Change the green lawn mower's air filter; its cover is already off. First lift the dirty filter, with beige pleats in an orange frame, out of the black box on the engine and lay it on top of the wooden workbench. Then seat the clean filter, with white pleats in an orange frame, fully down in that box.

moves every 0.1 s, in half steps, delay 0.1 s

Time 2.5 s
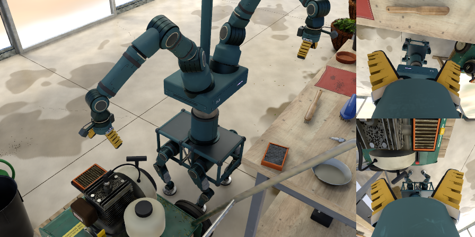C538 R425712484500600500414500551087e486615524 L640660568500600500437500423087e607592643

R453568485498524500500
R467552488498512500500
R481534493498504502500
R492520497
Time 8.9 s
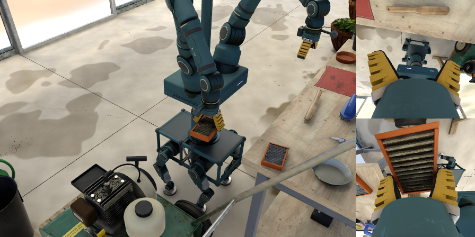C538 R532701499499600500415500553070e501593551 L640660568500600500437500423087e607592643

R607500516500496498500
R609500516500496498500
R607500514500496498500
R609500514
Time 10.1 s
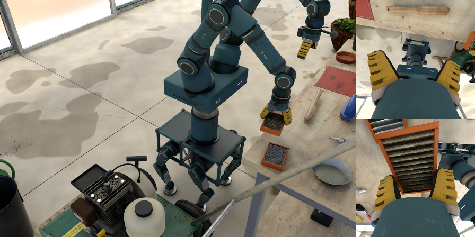C538 R602704509499600500411499546070e541601539 L640660568500600500437500423087e607592643

R577548510
R555542506
R532530504
R514516501
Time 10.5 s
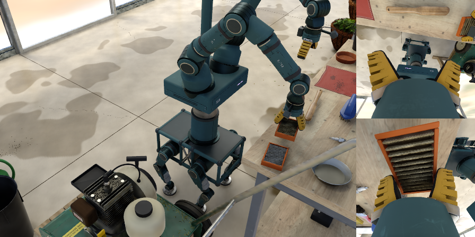C538 R617713511500600500411500546070e556610537 L640660568500600500437500423087e607592643

hold
hold
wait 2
R500510500
R500522500
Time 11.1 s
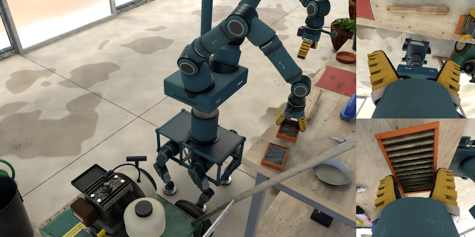C538 R617715511500600500411500546070e558611537 L640660568500600500437500423087e607592643

R500532500
R500534500
R498528500
R498518500
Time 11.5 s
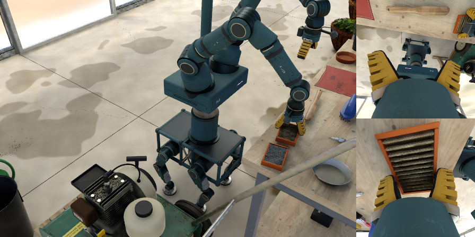C538 R618721511500600500411500546070e561614536 L640660568500600500437500423087e607592643

R500508500
hold
hold
R500508500500500500517
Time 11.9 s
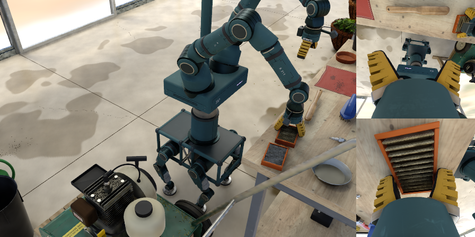C538 R617722511500600500411500546071e562615535 L639660568500600500437500423087e607592643

hold
hold
hold
hold
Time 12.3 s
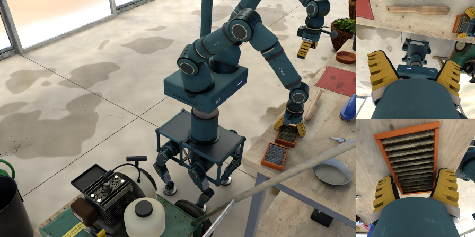C538 R617723511500600500411500546082e562615535 L640660568500600500437500423087e607592643

hold
R500490500
R500476498
R493454492
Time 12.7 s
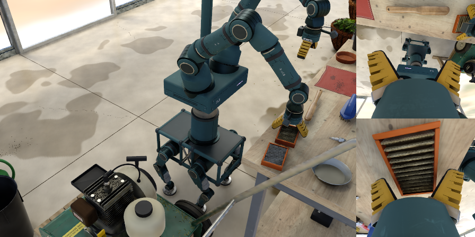C538 R617723511500600500411500546087e562615535 L640660568500600500437500423087e607592643

R484430479
R469426458
R453446435
R444472420500500502500
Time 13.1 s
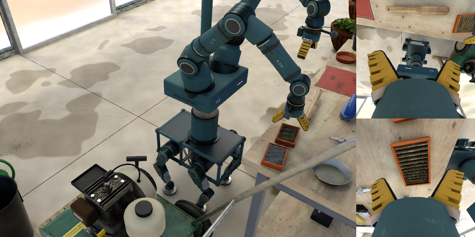C538 R614710506501600500411501546087e554609536 L640660568500600500437500423087e607592643

R442492416
R451504431
R464506448
R478506468
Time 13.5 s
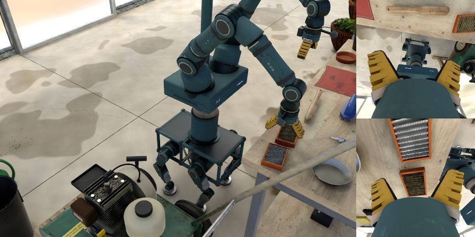C538 R602707490500600500411500546087e547609531 L640660568500600500437500423087e607592643

R487504481
R493502490
hold
hold
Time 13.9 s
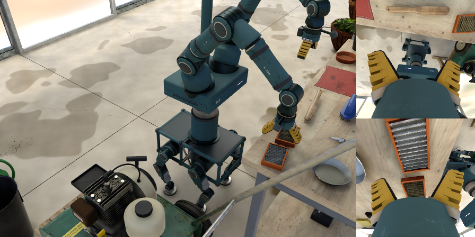C538 R599708485500600500411500546087e546610529 L640660568500600500437500423087e607592643

R500500500
hold
R498506496
R493514488
R491532481
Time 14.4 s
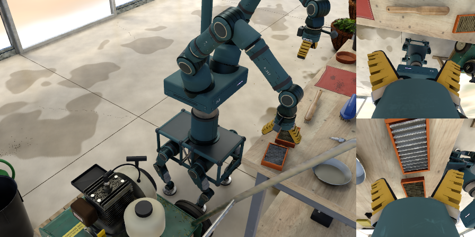C538 R598708484500600500411500546087e546611529 L640660568500600500437500423087e607592643

R488552475
R490556479
R493548488
R498532498
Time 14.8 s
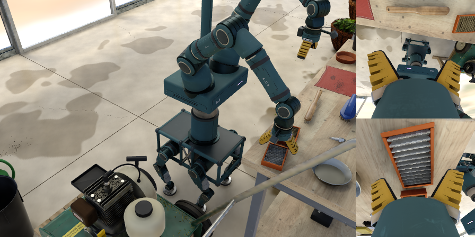C538 R596718480500600500411500546087e548616525 L640660568500600500437500423087e607592643

R500520502
R500510500
R500504500
hold
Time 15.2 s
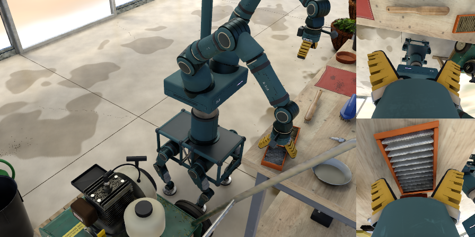C538 R596722480500600500411500546087e549618523 L640660568500600500437500423087e607592643

hold
R500500500500500500460
R500500500500500500460
R500500500500500500460
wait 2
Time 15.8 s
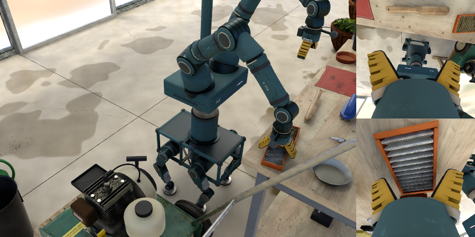C538 R596722480500600500411500546081e549618523 L640660568500600500437500423087e607592643

R500500500500500500460
R500498500500500500490
R500486500500500500490
R498470500500500500490
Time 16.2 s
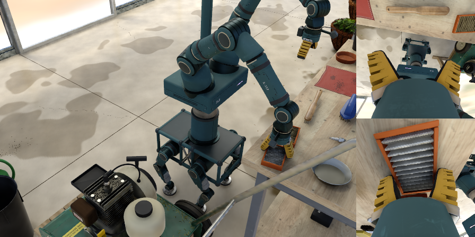C538 R596722480500600500411500546071e549618523 L640660568500600500437500423087e607592643

R486442501
R470422500
R444420500
R420436502
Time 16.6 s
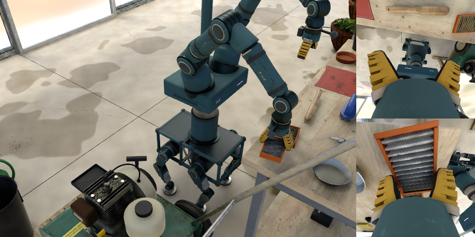C538 R592709480500600500411500546071e544612527 L640660568500600500437500423087e607592643

R402458501500502500500
R396478502500504500500
R390490502502506500500
R392498502
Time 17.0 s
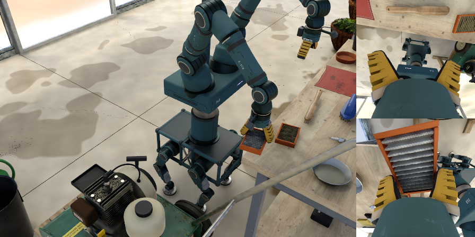C538 R571701480501600500412501547071e529603532 L640660568500600500437500423087e607592643

R392500502500504502500
R390500502500504502500
R390500502500504500500
R392500502500504500500
